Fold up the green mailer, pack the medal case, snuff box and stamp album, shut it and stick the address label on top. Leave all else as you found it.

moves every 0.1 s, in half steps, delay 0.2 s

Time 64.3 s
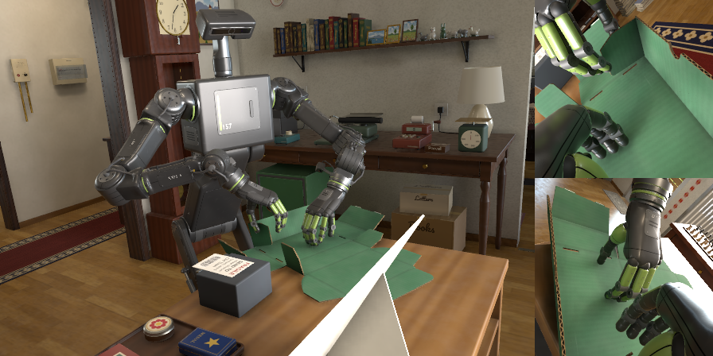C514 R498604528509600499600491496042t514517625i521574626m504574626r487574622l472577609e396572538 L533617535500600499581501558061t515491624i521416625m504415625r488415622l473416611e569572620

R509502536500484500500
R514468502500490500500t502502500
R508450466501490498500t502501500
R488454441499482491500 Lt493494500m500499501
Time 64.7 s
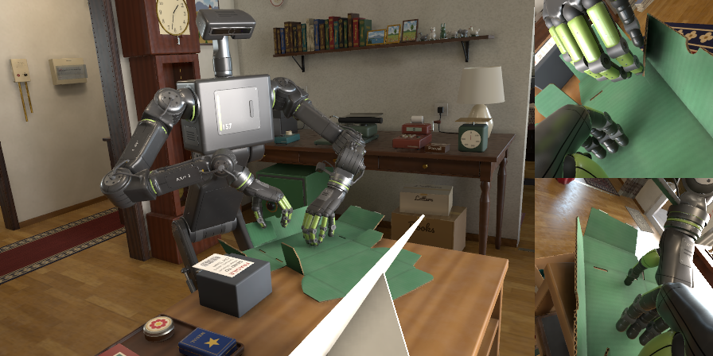C514 R501604538509600500599491510038t514521624i521574626m504574626r487574622l472577609e400574539 L533617535500600499581501558061t515491624i521416625m504415625r488415622l473416611e569572620

R464466426495478485500t501499501
R445478423495476481500t500498501
R433488422496474479500t499498500
R430498423497474477500 Lm501500501
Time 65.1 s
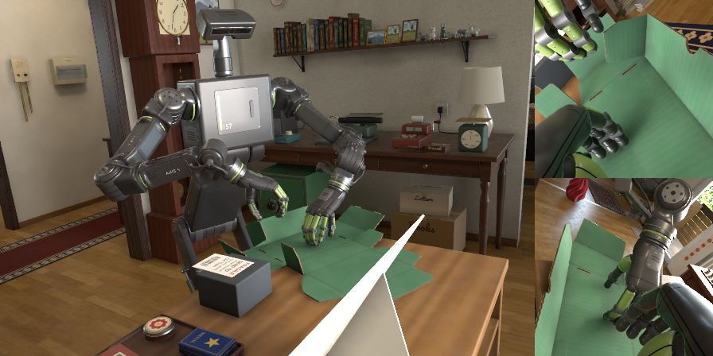C514 R497594525516599500596484523039t516521624i521574626m504574626r487574622l472577609e397568535 L533617535500600499581501558061t515491624i521416625m504415625r488415622l473416611e569572620

R429510425499476476500
R428522429499476476500
R432528439500480478500
R444528453501484483500
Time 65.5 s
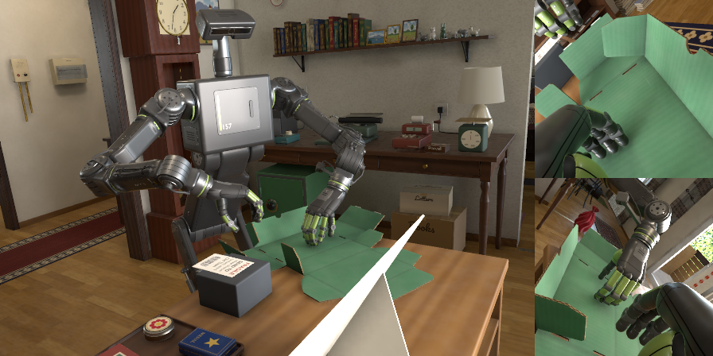C514 R481594509533594503586469541040t515519624i521574626m504574626r487574622l472577609e388565538 L533617535500600500581500558061t515491624i521416625m504415625r488415622l473416611e569572620

R465524470500490489500 Lt494493499
R488514486500494496500 Lt494493499
R501506498500498500500 Lt494493500
R504502502
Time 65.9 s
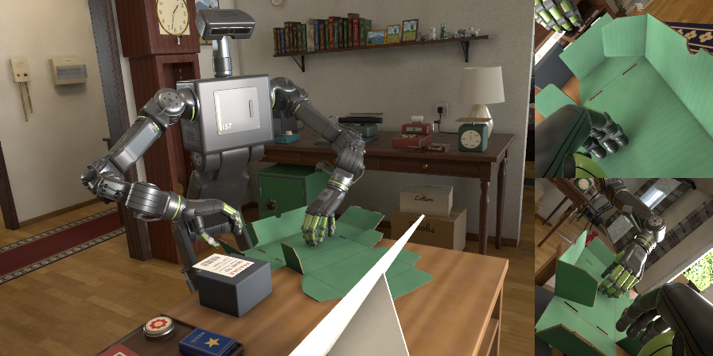C514 R471599500544590507577459549040t515519624i521574626m504574626r487574622l472577609e387567539 L533617535500600500581500558061t515492624i521416625m504415625r488415622l473416611e569572620

hold
R504508502t500505500i500494500m500494500r500494500l500494500 Lt495493500
R509520504500500500500 L504532506
R512532507501500498500i500494500m500494500r500494500l500494500 Ll500501500
